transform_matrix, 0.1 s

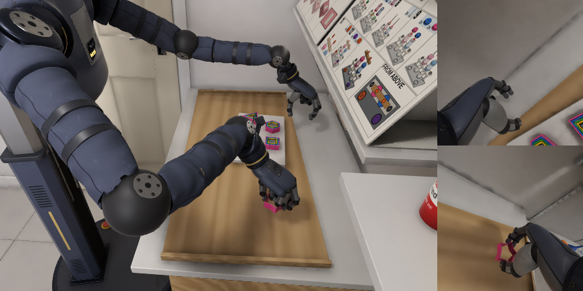R 548 -263 77, 0 0 -100, 85 -52 0, 38, tips 15 19 124, 24 72 126, 6 70 125, -10 40 62, -21 40 56. L 739 99 96, 0 0 -100, -95 32 0, 55, tips 15 -12 124, 24 -82 125, 6 -82 126, -10 -40 66, -21 -39 59. Base. Camera 336 -756 660, 10 78 -62, 99 -13 0
right matrix: 0.522 0.853 0.004 0.548 0.853 -0.522 0.000 -0.263 0.002 0.003 -1.000 0.077; gripper: 0.038; thumb: 0.015 0.019 0.124; index: 0.024 0.072 0.126; middle: 0.006 0.070 0.125; ring: -0.010 0.040 0.062; little: -0.021 0.040 0.056
left matrix: -0.315 -0.949 -0.005 0.739 -0.949 0.315 0.002 0.099 0.000 0.005 -1.000 0.096; gripper: 0.055; thumb: 0.015 -0.012 0.124; index: 0.024 -0.082 0.125; middle: 0.006 -0.082 0.126; ring: -0.010 -0.040 0.066; little: -0.021 -0.039 0.059
base: 0.000 0.000 0.000

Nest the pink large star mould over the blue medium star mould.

right matrix: 0.391 0.920 0.003 0.544 0.920 -0.391 0.002 -0.212 0.003 0.002 -1.000 0.082; gripper: 0.023; thumb: 0.016 0.030 0.123; index: 0.023 0.066 0.124; middle: 0.006 0.064 0.123; ring: -0.010 0.040 0.059; little: -0.020 0.041 0.054
left matrix: -0.316 -0.949 -0.004 0.740 -0.949 0.316 0.003 0.099 -0.002 0.005 -1.000 0.097
base: 0.000 0.000 0.001
